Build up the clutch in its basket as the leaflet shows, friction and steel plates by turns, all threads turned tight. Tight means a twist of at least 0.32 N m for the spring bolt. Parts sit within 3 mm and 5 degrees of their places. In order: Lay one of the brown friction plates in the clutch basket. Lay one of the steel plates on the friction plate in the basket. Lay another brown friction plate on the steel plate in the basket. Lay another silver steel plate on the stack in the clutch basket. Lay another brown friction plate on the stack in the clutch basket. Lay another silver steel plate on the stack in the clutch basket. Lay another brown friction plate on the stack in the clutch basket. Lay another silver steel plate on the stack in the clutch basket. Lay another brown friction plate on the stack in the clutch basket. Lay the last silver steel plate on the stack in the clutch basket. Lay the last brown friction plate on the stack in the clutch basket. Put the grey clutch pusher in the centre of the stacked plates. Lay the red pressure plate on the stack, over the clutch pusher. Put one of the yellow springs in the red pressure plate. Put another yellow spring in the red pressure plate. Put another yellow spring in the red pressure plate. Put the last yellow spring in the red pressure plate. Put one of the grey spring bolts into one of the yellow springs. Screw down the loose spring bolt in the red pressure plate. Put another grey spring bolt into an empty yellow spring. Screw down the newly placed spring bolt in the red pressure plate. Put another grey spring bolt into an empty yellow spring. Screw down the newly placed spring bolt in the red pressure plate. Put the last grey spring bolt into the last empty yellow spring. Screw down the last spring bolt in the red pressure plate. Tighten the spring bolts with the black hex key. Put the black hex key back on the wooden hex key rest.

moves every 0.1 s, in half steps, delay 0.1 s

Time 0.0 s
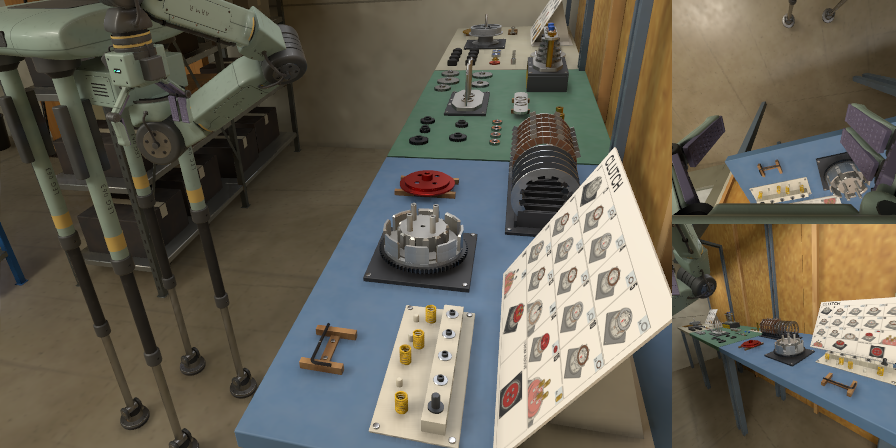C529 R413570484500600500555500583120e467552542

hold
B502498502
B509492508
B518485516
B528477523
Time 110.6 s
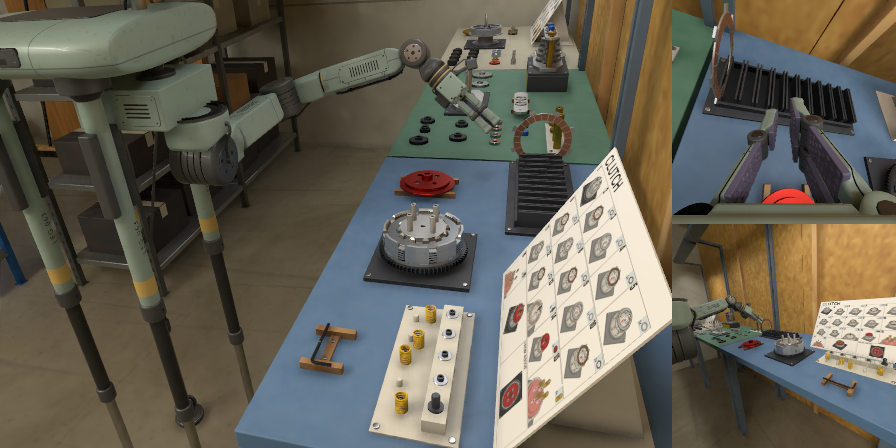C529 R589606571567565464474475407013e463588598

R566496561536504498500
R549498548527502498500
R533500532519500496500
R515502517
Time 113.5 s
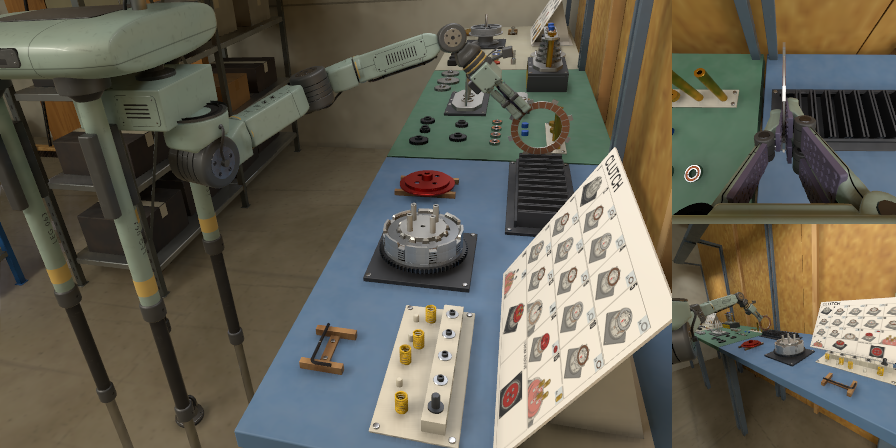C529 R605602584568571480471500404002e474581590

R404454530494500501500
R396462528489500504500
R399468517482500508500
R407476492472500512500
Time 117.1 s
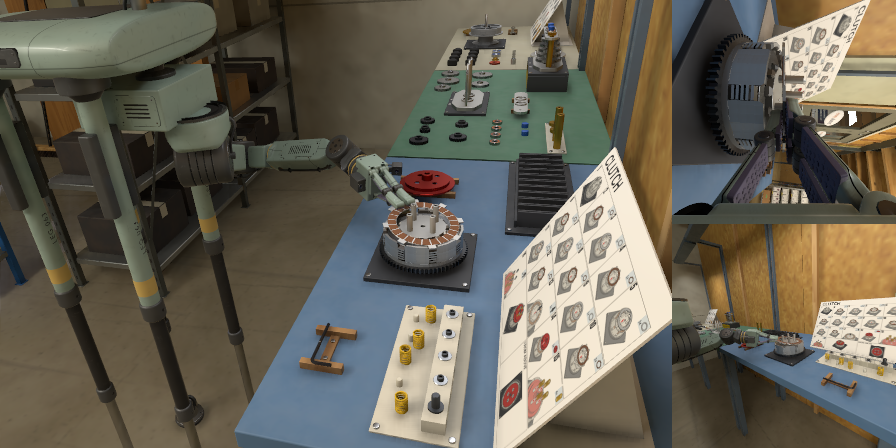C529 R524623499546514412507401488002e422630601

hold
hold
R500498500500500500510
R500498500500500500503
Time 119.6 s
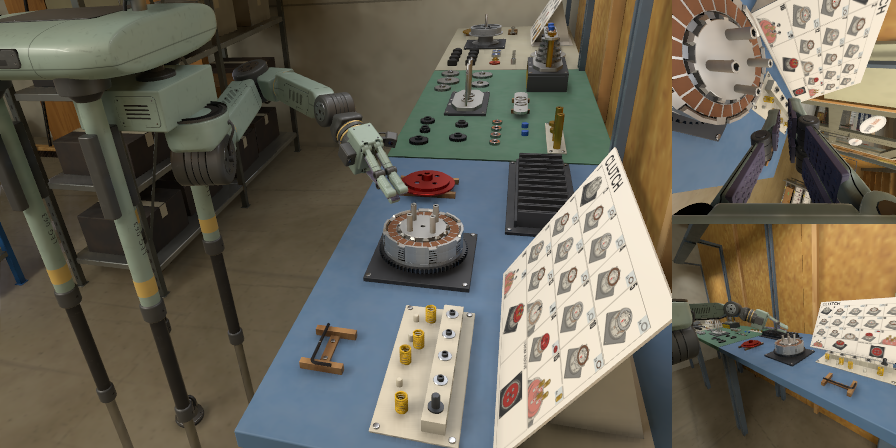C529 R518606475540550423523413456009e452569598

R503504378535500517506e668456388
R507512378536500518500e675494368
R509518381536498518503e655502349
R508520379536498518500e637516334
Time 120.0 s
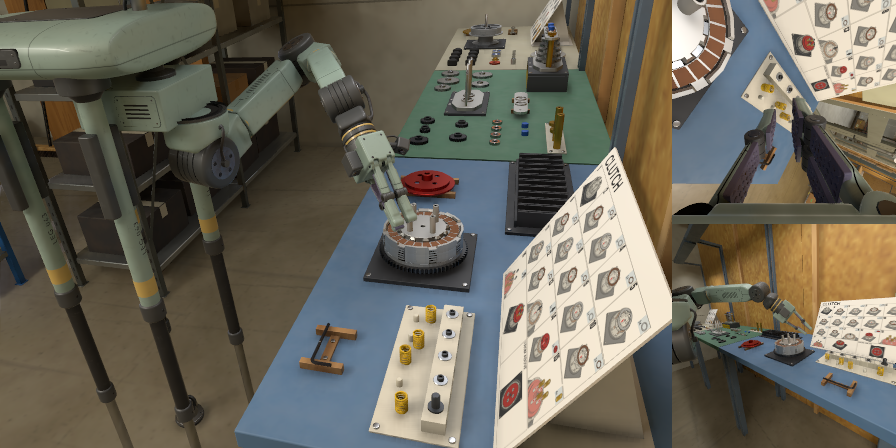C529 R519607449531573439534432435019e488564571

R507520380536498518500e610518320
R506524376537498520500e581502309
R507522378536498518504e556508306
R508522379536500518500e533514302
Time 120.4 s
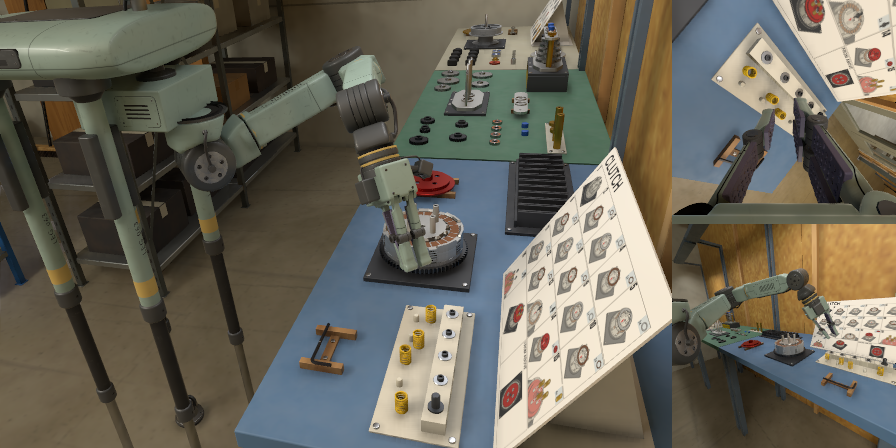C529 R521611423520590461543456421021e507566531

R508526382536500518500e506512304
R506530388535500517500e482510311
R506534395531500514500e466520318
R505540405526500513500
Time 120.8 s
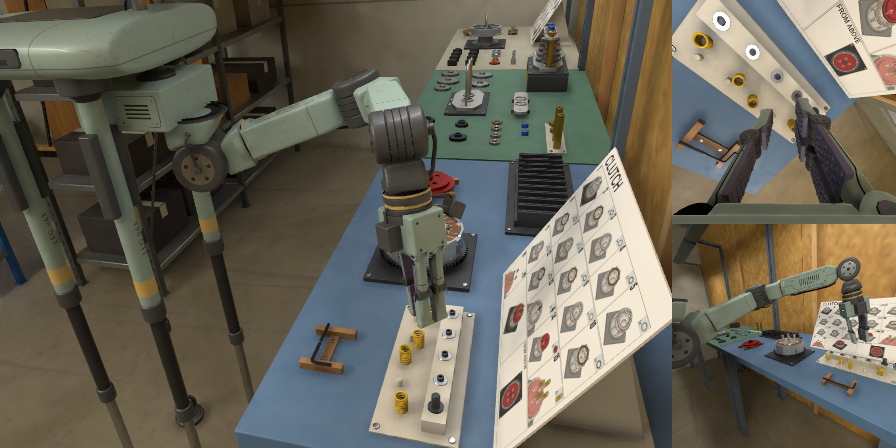C529 R522616398507599486547484413024e505569490

R505546418521500509500
R503540438515500505500
R503532461506500503500
R505518485
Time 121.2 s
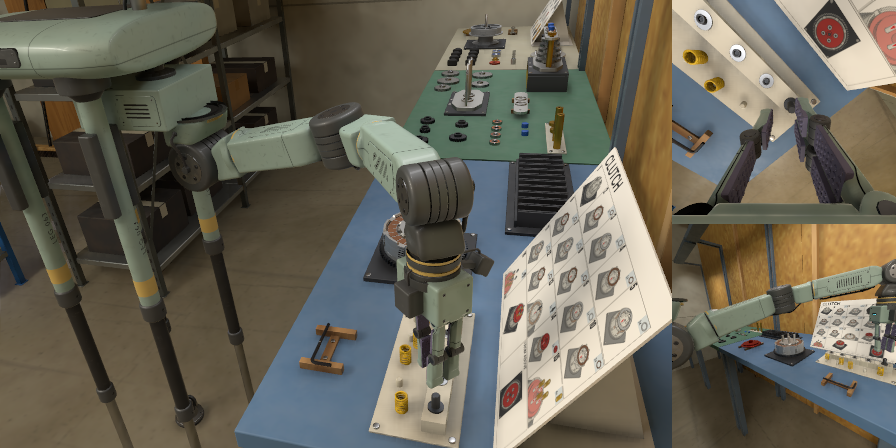C529 R523623382500600500547500412024e495575467

R505510497
hold
hold
hold
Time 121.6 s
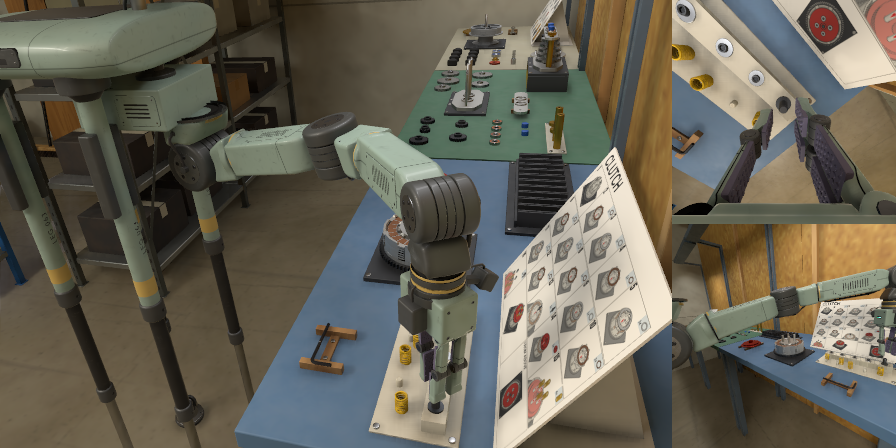C529 R523625381500600500547500412024e494576466

hold
R500506500
R500516500
R500528500
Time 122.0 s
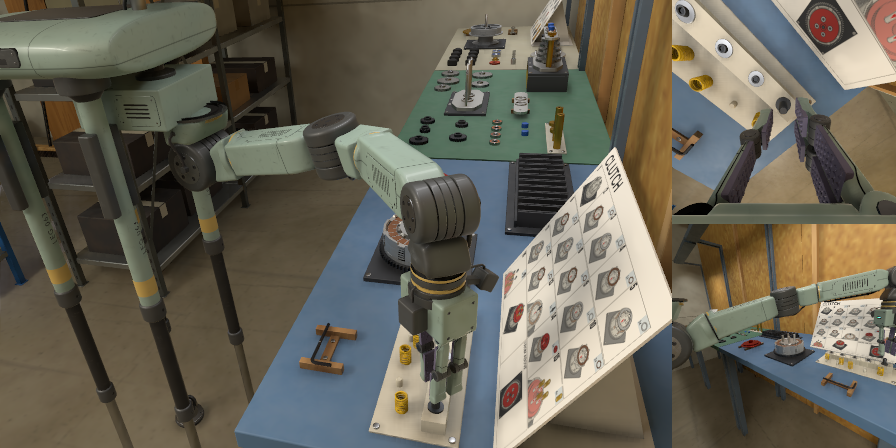C529 R523626381500600500547500412024e495576466

R499534503
R499530503
R498520501
R500510500
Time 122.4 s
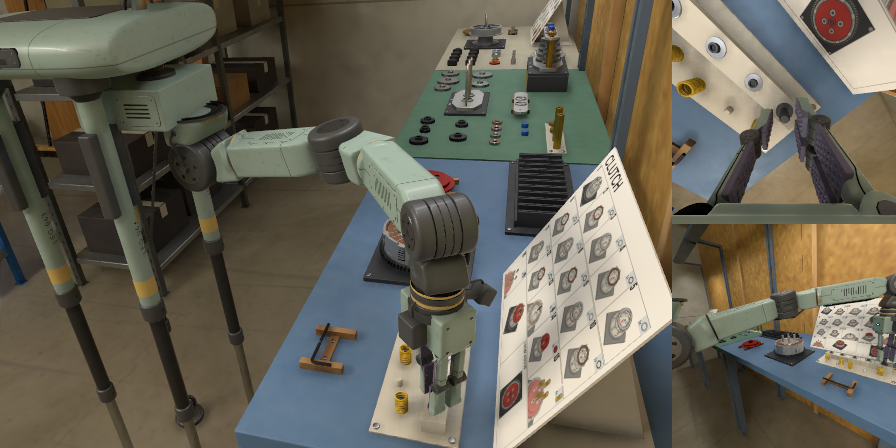C529 R523632381500600500547500412024e496579468

hold
hold
R500498500500500500475
hold
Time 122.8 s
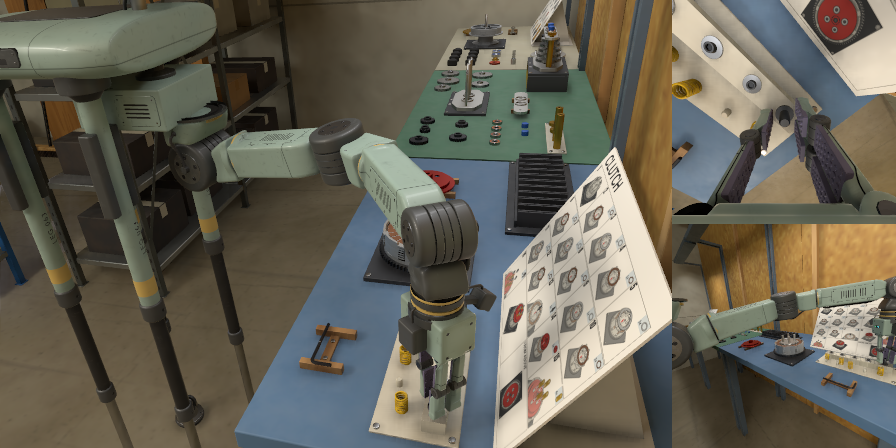C529 R523633381500600500547500412024e497579468

hold
hold
hold
hold
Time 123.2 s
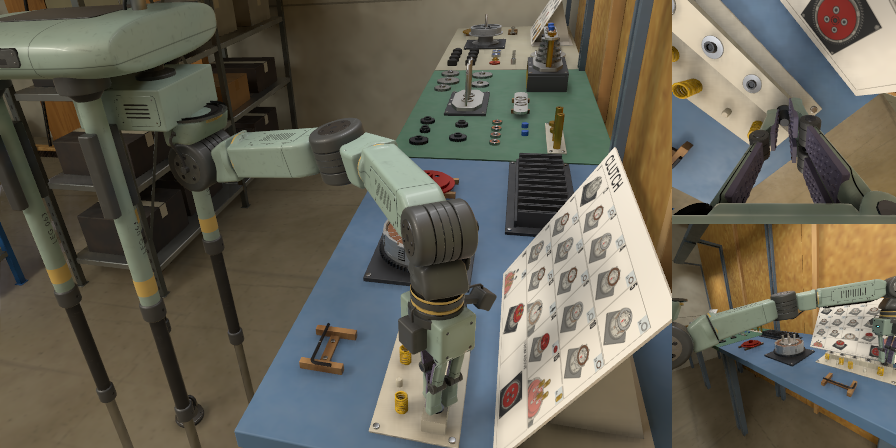C529 R523632381500600500547500412009e497579468

hold
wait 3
R500496500
R500488500
R500478500
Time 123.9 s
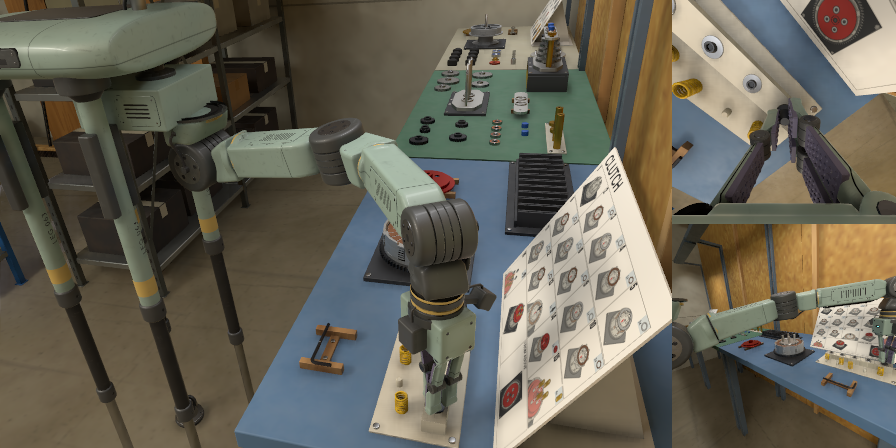C529 R523632381500600500547500412009e496579468

R500468500
R500460504
R502456511
R503458533
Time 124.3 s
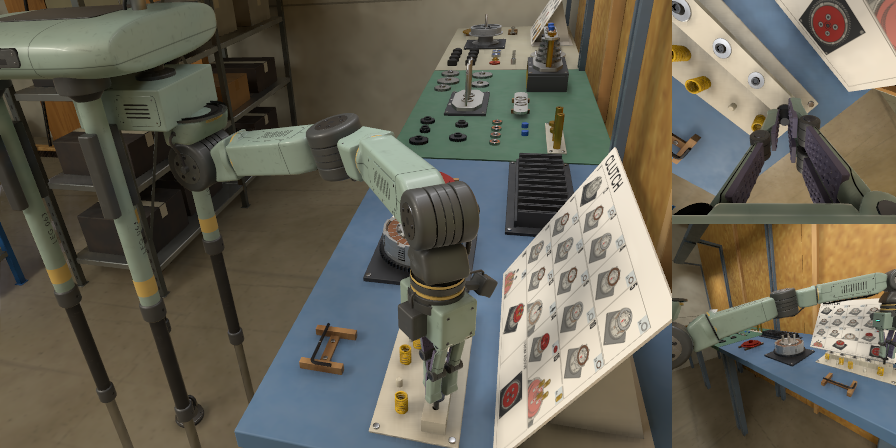C529 R523625382500600500547500412009e496575468

R505464557
R510470589
R513476610
R512478620
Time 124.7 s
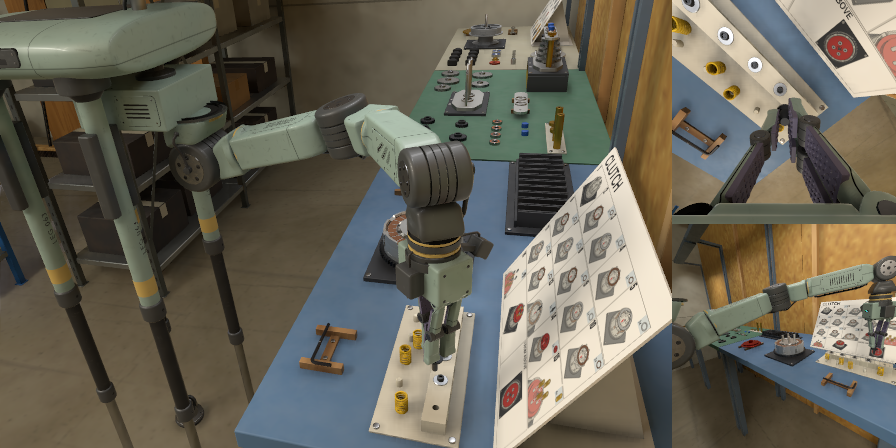C529 R525617399501600499547499412009e503569487

R514478628
R513478626
R514480628
R513480629e501490617
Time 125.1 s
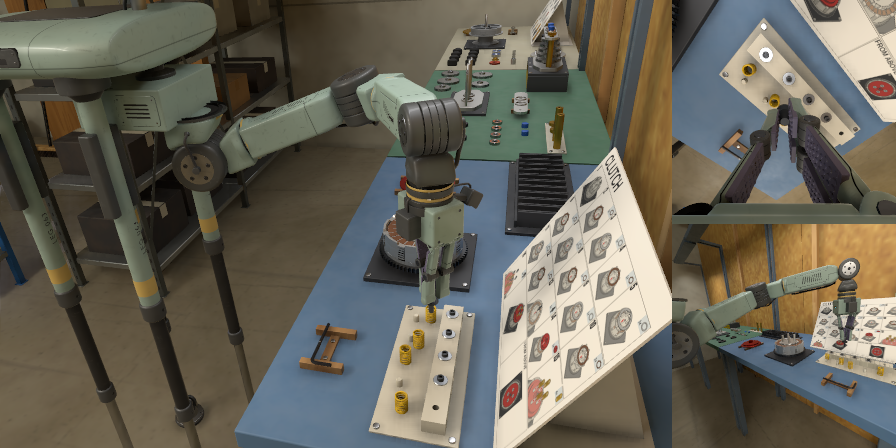C529 R527613422501600499547499412009e507565514

R512480627e495496614
R513480629
R514480628
R516484630
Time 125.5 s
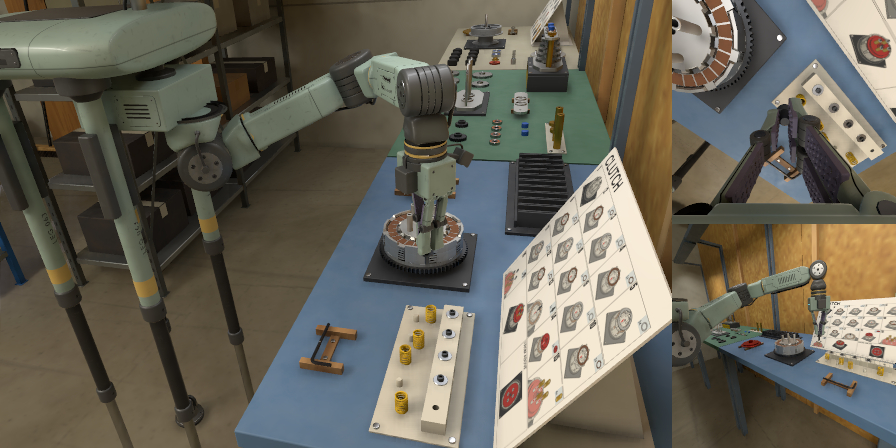C529 R530609449501600499547499412009e504564539

R513490626
R511496614
R510500601503500501500
R508502569e480514549
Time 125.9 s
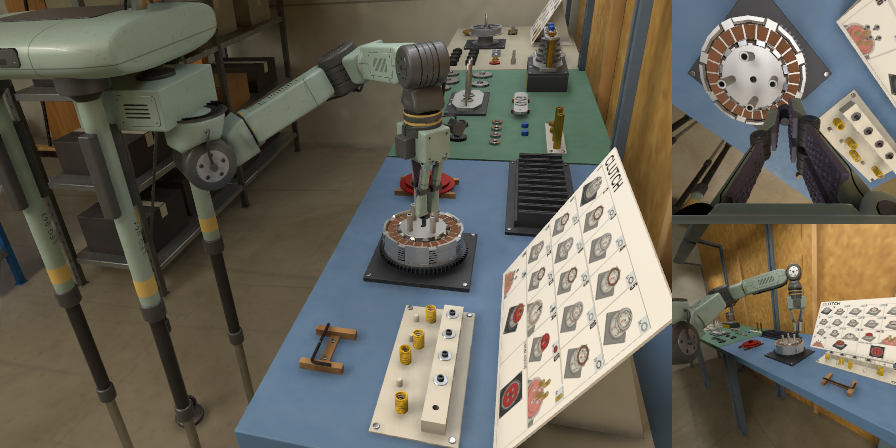C529 R532607477501600499547499412009e497564558

R506502543
R503502521
hold
hold
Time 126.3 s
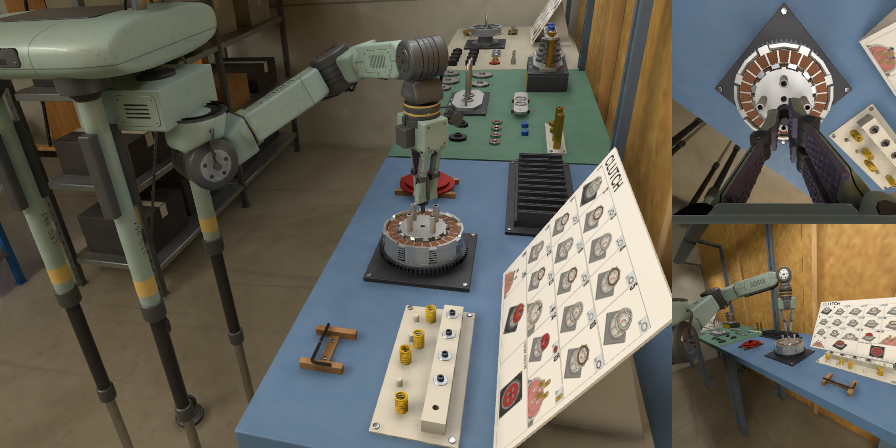C529 R533607483500600500547500412009e495566563

hold
R500502500
R500506500
R502518499
R502528499
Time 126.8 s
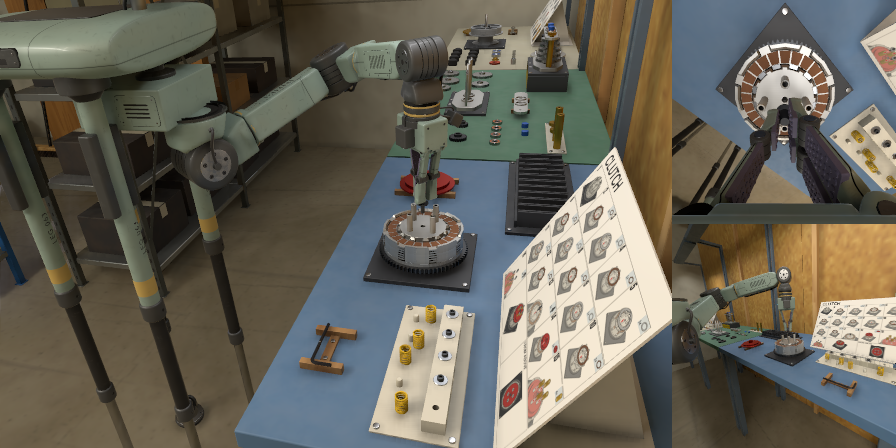C529 R533608483500600500547500412009e495567563

R500534500
R499536498
R500534500
R500532500
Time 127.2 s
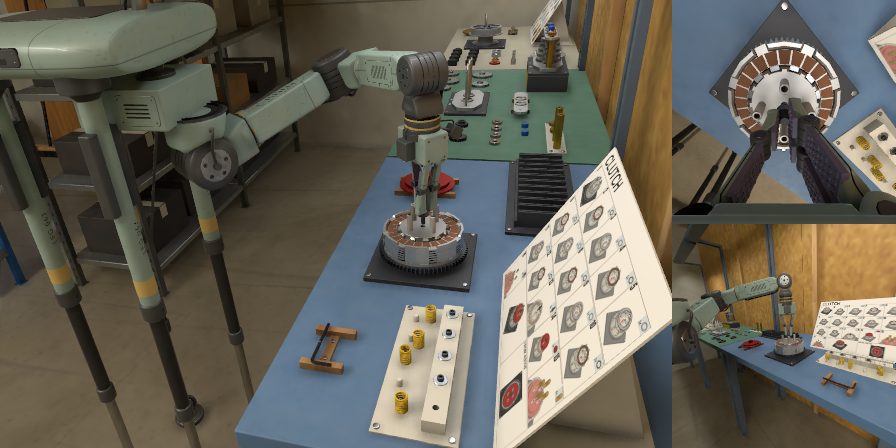C529 R533616483500600500547500412009e496570564

R500524500
R500514500
R500506500
hold
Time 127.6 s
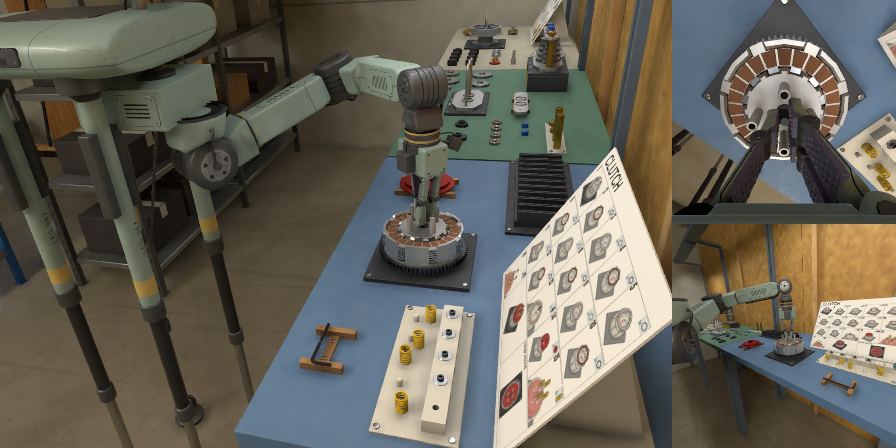C529 R533620483500600500547500412009e496572564

hold
R500500500500500500510
R500500500500500500507
hold
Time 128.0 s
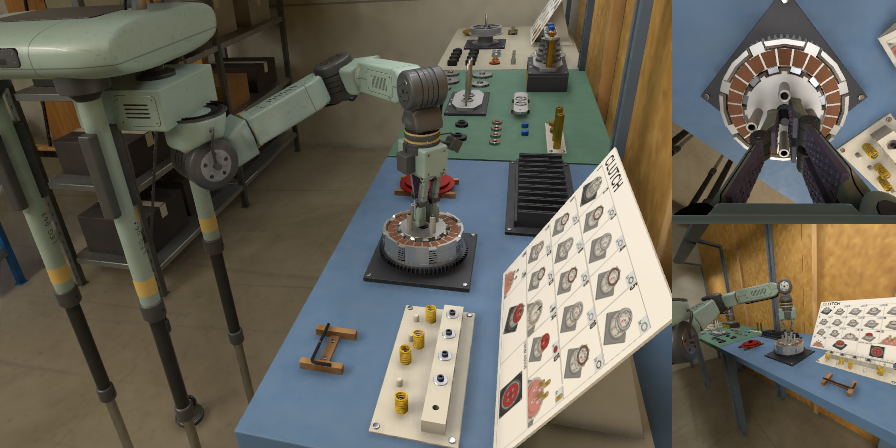C529 R533620483500600500547500412014e496572564

hold
R500498500
R500490500
R500478500
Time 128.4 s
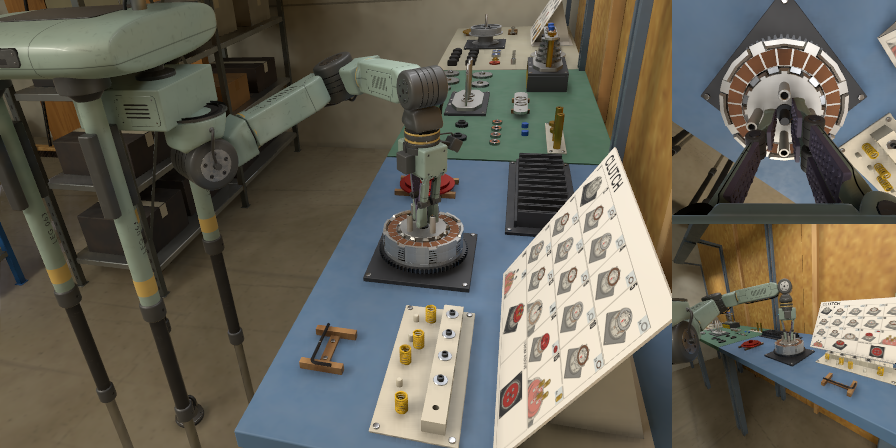C529 R533619483500600500547500412016e496571564

R500466500
R500456504500502500500
R502450511500504500500
R505456529500508500505
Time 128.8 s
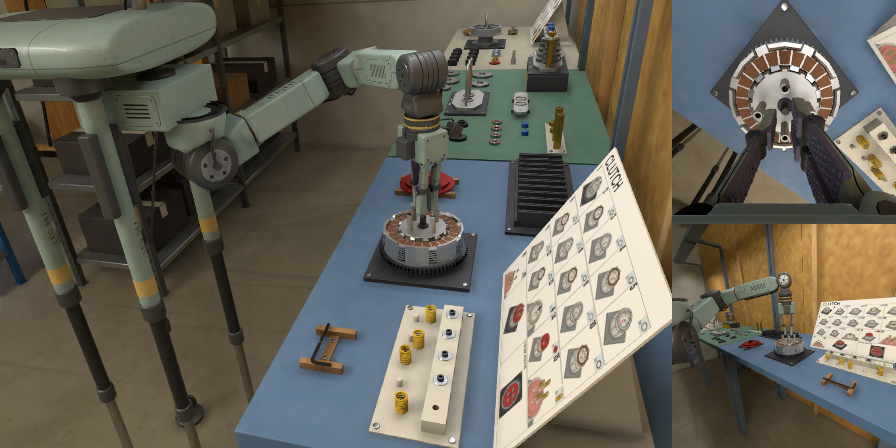C529 R533609484501600500545500411016e495567564

R510468552500514500500
R515484577501522502524
R519502596501528502500e460512558
R520520609500532500533e449510564
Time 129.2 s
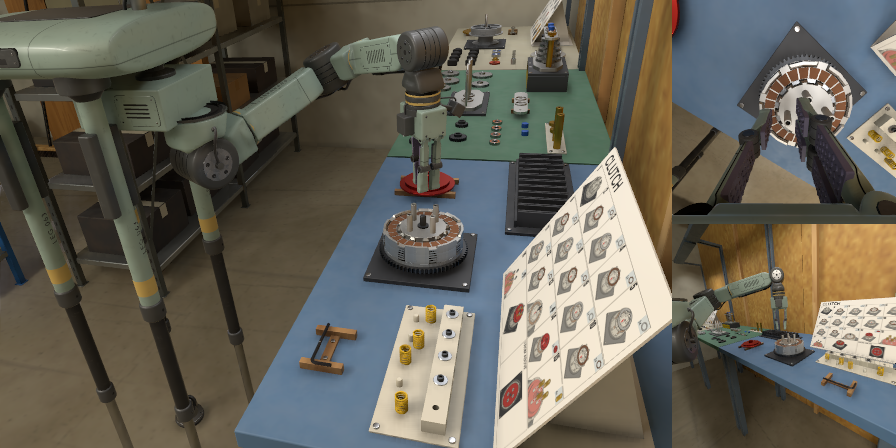C529 R536606499500600500532500405034e489568572

R520530613500532500500
R520534609500532500536e447512556
R521538608500534500500e446506550
R520536609502534499537e451520547
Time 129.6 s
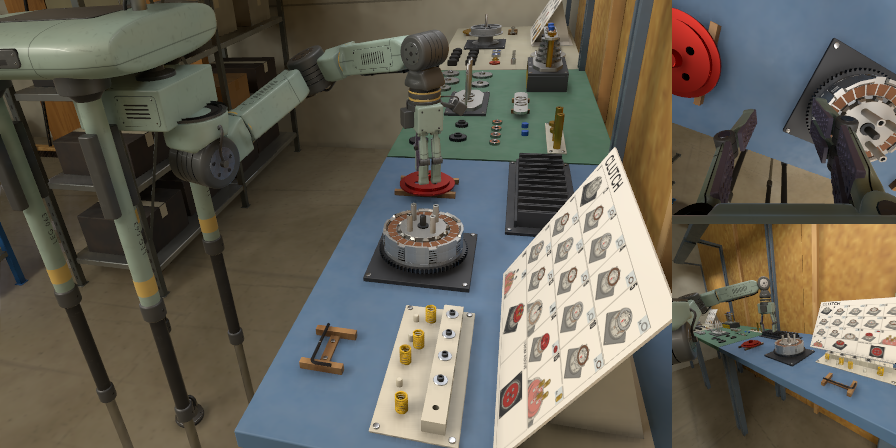C529 R540615525500600499505499400074e477571585

R519538612502534499500
R520540609500532500534
R521542608501532502500e461508528
R520540602502530499524e462498522
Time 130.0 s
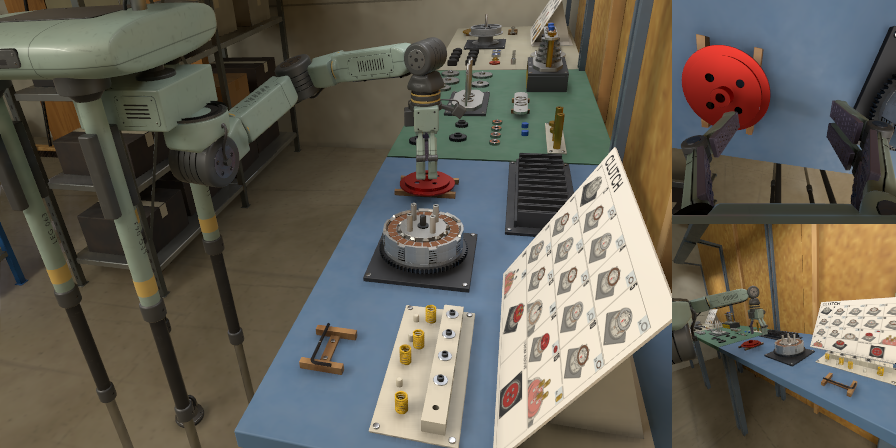C529 R544622545499600499484499401105e468577593

R516538590502524499500
R513534569502516499500
R507524544502510499500
R504514523
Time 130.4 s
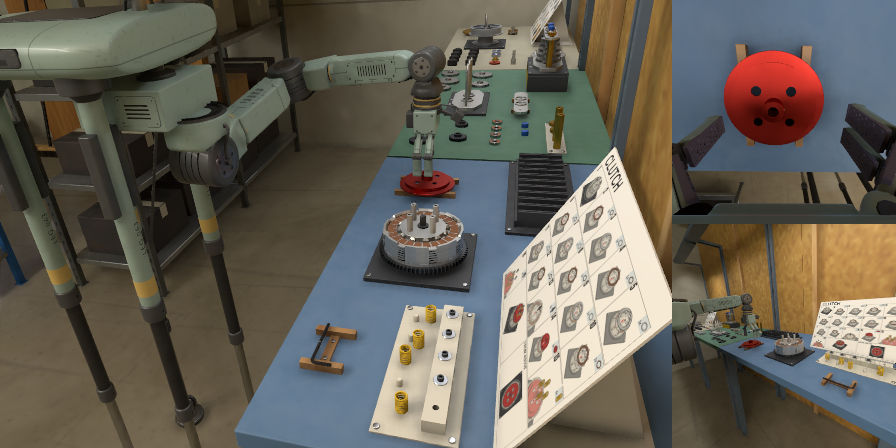C529 R546629561500600500471500404120e464579596

R502506508
hold
R500500500500500500500
hold
R500502500
R502510499
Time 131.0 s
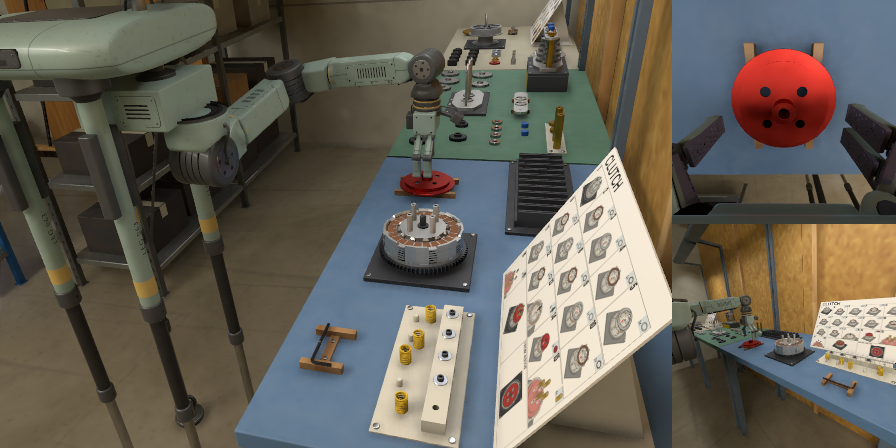C529 R546630562500600500470500404120e464580596

R501522497
R499534498
R500540500
R500538500
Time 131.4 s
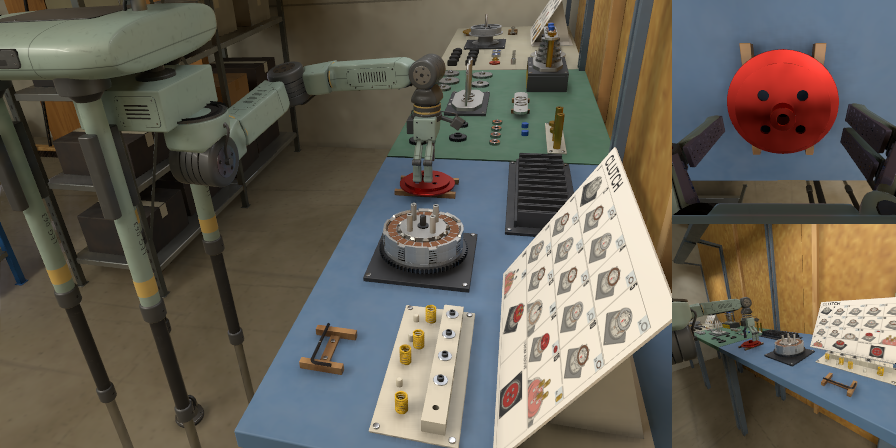C529 R547636562500600500471500404120e464583597

R500526500
R500514500
R500506500500498500500
hold
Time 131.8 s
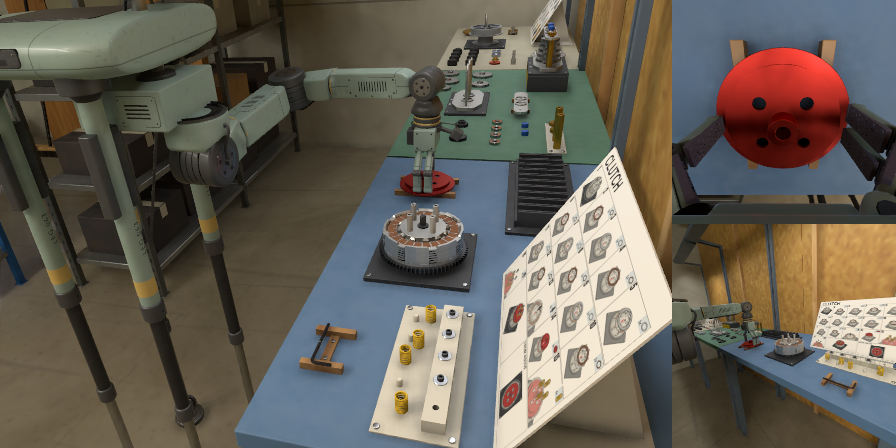C529 R547640562500600500471500404120e464585597

hold
R500500500500500500460
R500500500500500500460
R500500500500500500460
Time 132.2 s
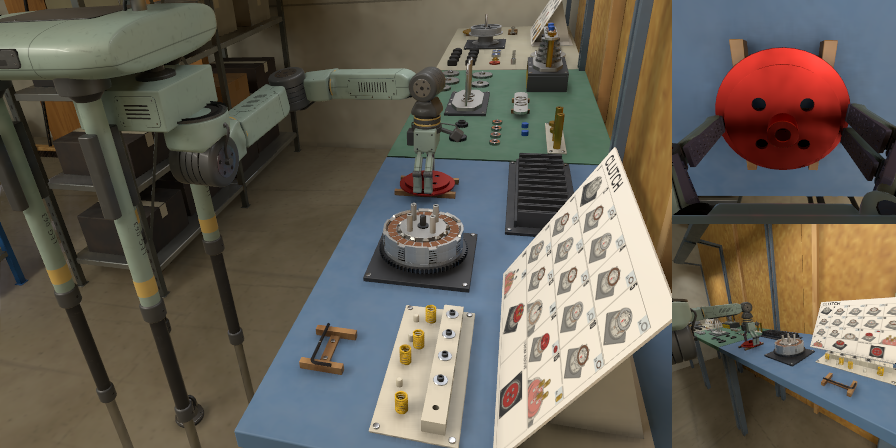C529 R547640562500600500471500404113e464585597

R500500500500500500460
R500500500500500500490
R500500500500500500490
R500500500500500500490
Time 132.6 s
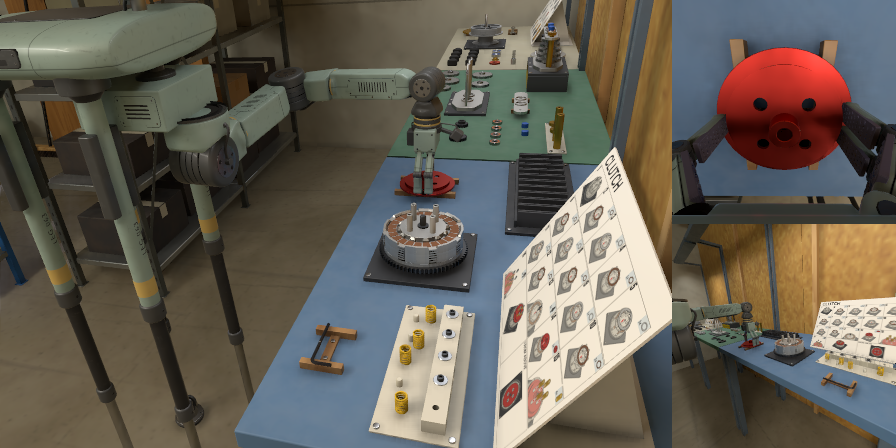C529 R547640562500600500471500404112e464585597

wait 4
R500494500
R499486498
R498470492
R496460481
R493450460
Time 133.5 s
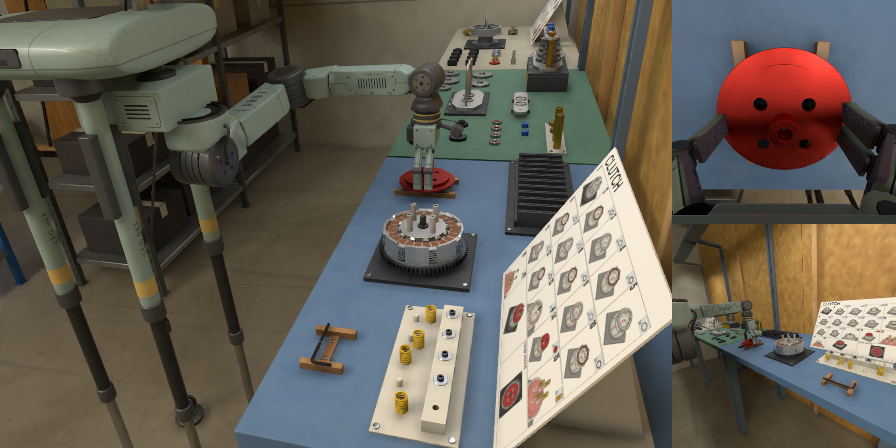C529 R546635560500600500471500404112e464582596

R490446439
R485448419
R483450403
R481452395
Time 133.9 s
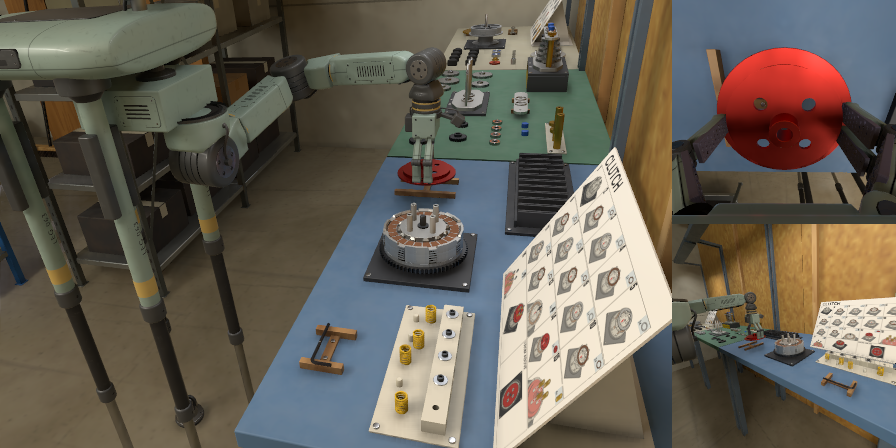C529 R543624544500600500471500404112e468575592

R481452395
R481456395
R479462392498502501500
R480472391
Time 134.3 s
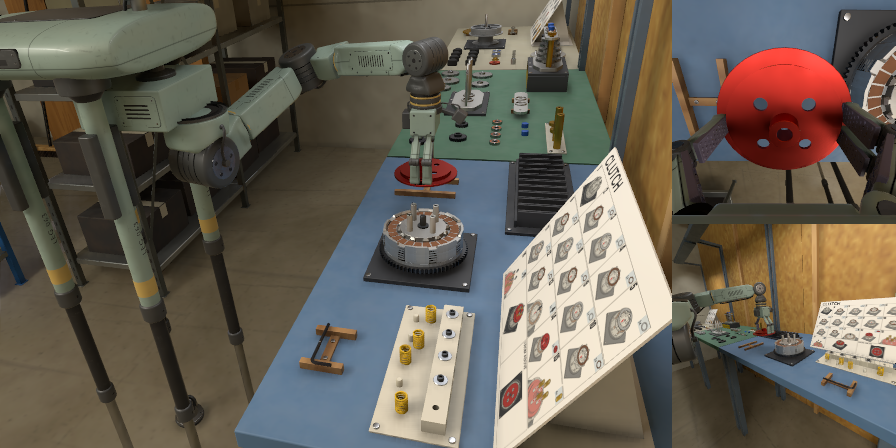C529 R539614518500600500471500404112e476568584

R480480387
R479490385e550484443
R478496388e551490440
R480502398
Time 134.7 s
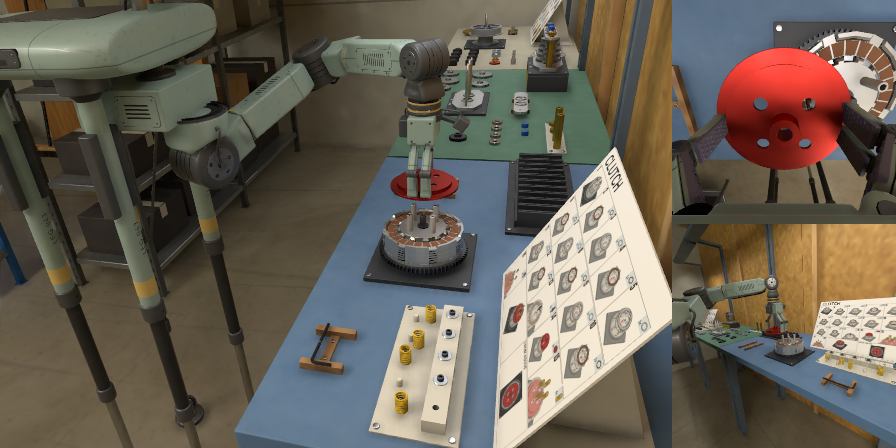C529 R535613497500600500471500404112e487564572

R485506414
R489510437
R493512465
R498510485
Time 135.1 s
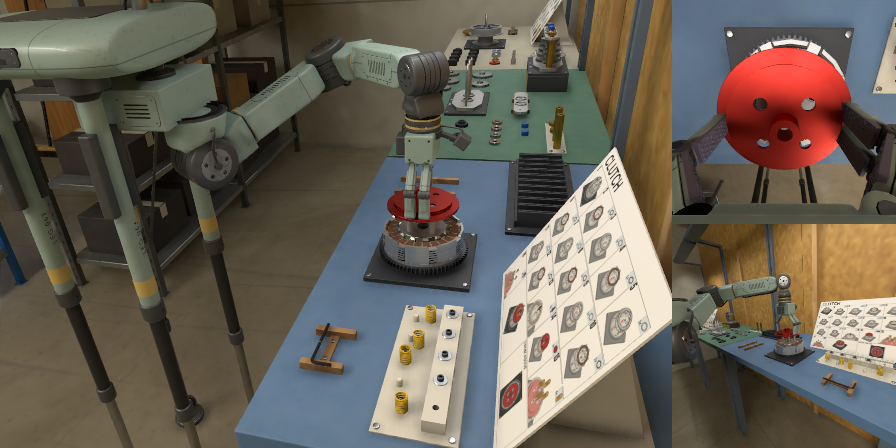C529 R533615483500600500471500404112e493563564

R499508494
hold
hold
R501498502
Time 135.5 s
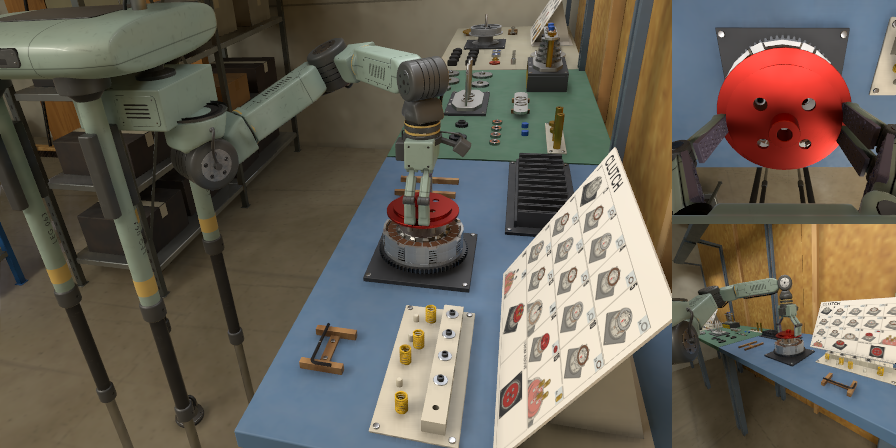C529 R533616482500600500471500404112e493564563

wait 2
R501502502
R501506502
R501508502
R501508502
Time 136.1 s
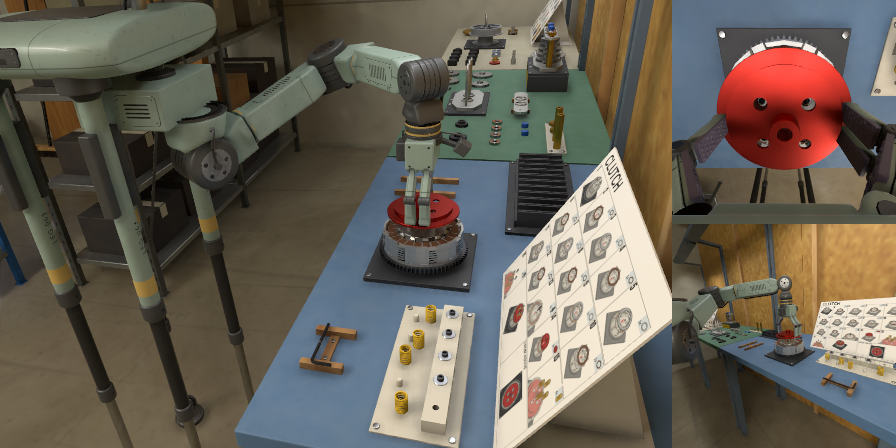C529 R533617483500600500471500404112e494564564

R500510500
R500510500
R500510500
R500510500
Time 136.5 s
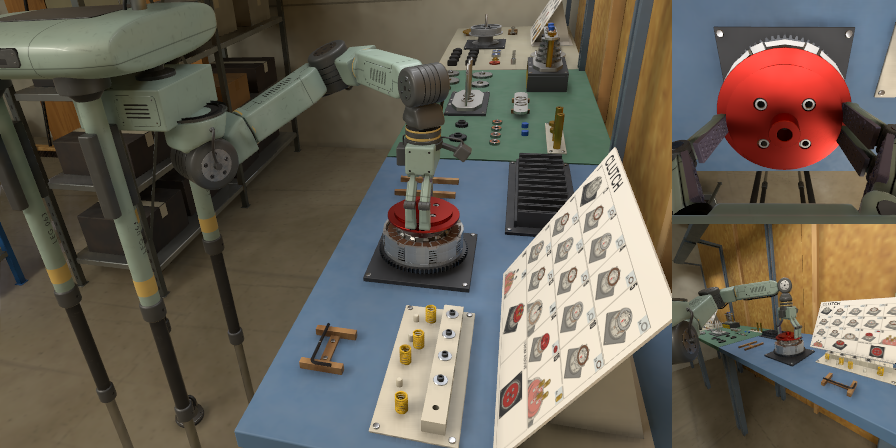C529 R533619483500600500471500404112e494565564

R500510500
R500510500
R500512500
R500512500
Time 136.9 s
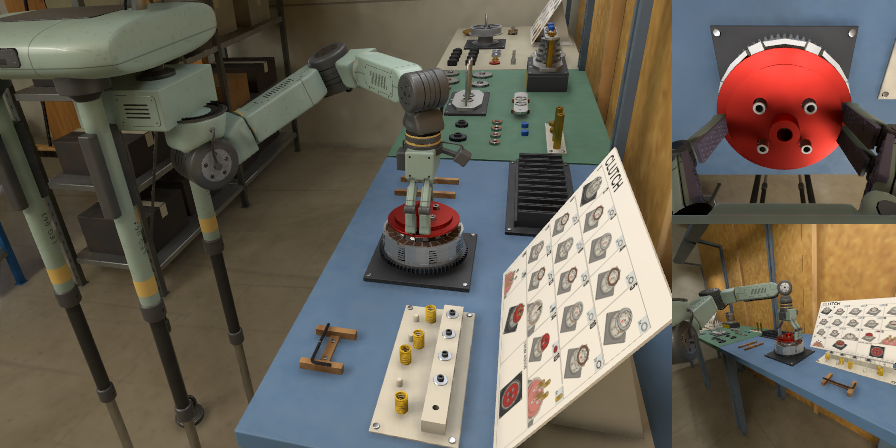C529 R533622483500600500471500404112e494567564

R500510500
R500508500
R500510500
R500510500
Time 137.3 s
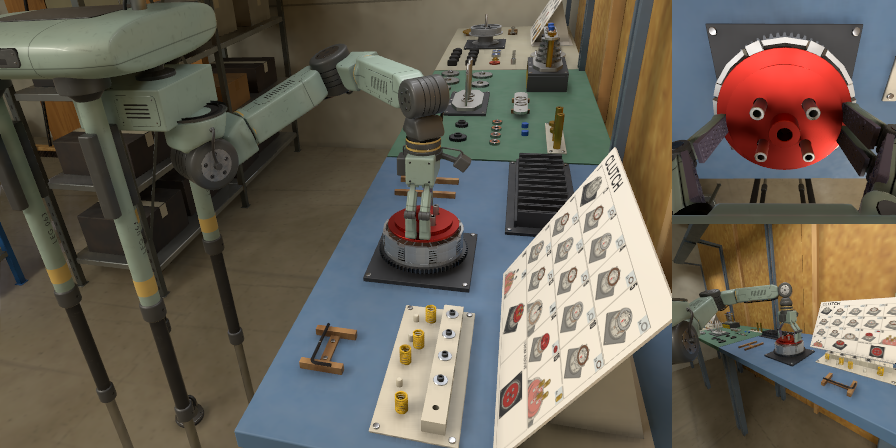C529 R533624483500600500471500404112e494568564

R500510500
hold
hold
R498498501500498500510
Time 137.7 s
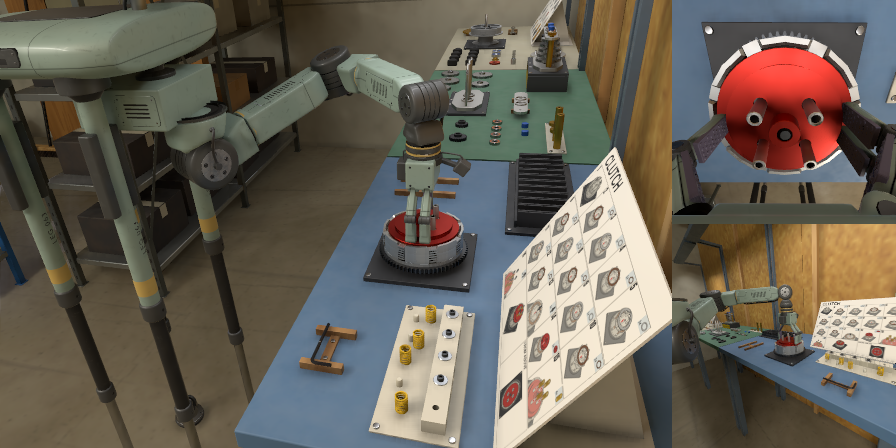C529 R533626483500600500471500404112e495568564

R498500501
R500500500500500500500
hold
hold
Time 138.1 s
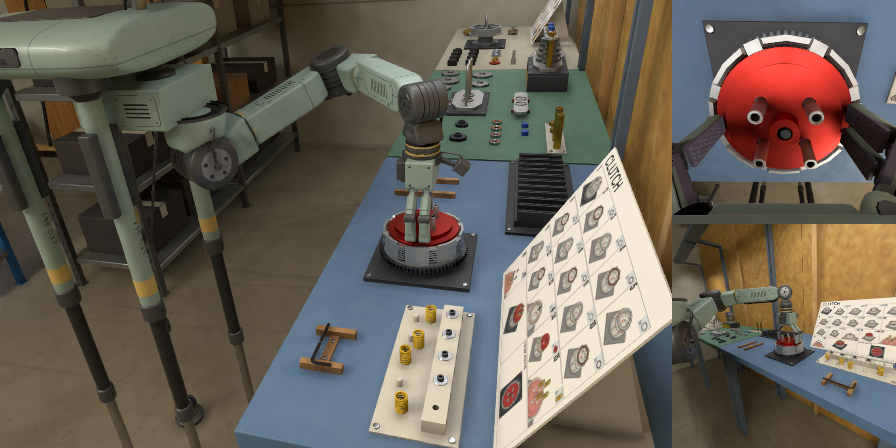C529 R533626483500600500471500404120e494568565

R500496500
R500490500
R500478500
R500464500
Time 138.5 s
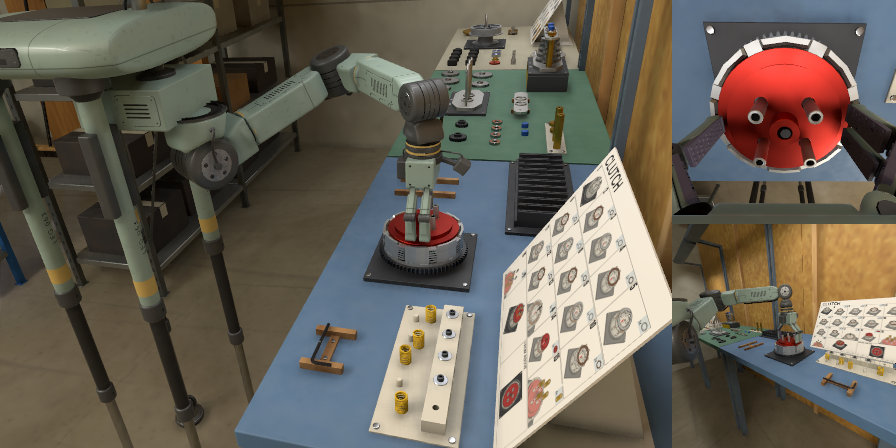C529 R533625483500600500471500404120e494567564

R499452498
R500446496
R500452479
R496460458500500500475
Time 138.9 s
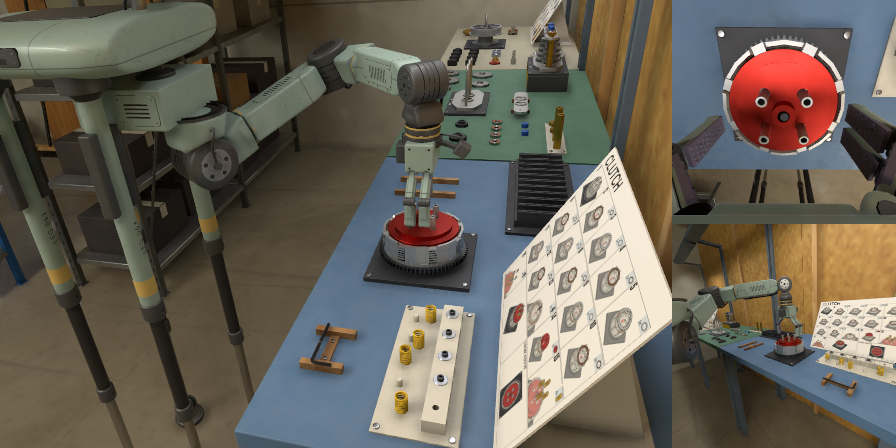C529 R533614482500600500471500404120e494562562

R494480434
R494500413500500500460
R493522400500500500460
R491540394500500500460
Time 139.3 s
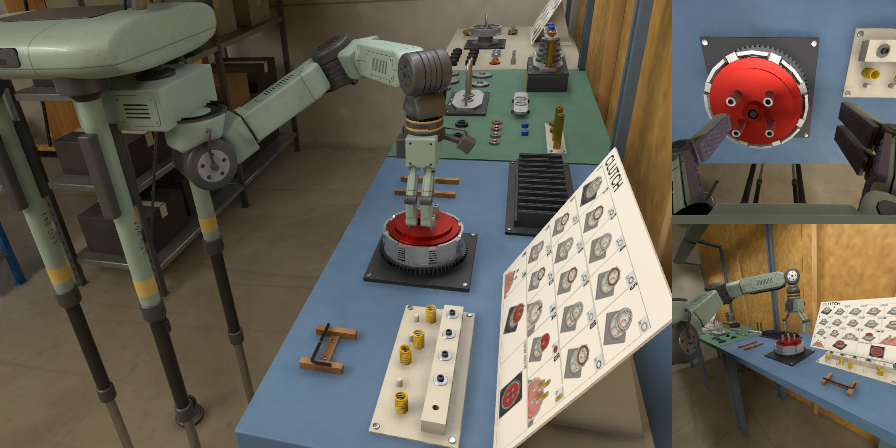C529 R532612467500600500471500404102e500560548

R490552395500500500460
R491560397499500498460
R492556407499500498460
R493552416499502498460
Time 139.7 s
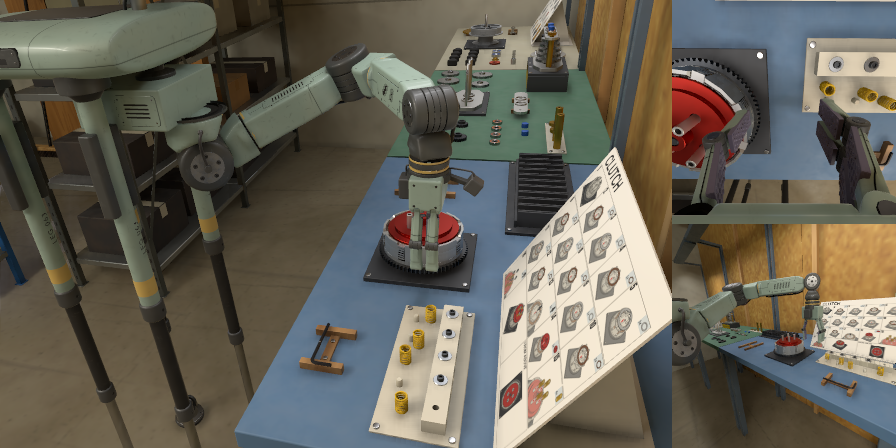C529 R530622445500600501471500404065e507565530

R495542436
R497528460
R499514478
hold
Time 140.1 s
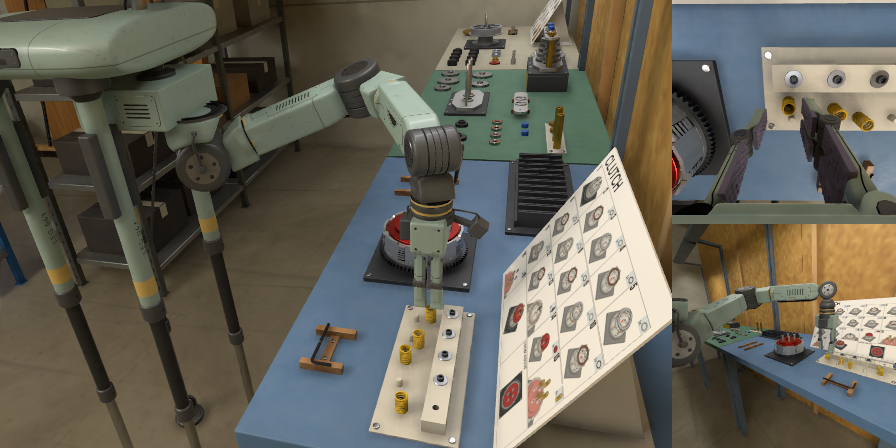C529 R529630433500600501470501404030e509568520

R500502500
hold
hold
R500502500
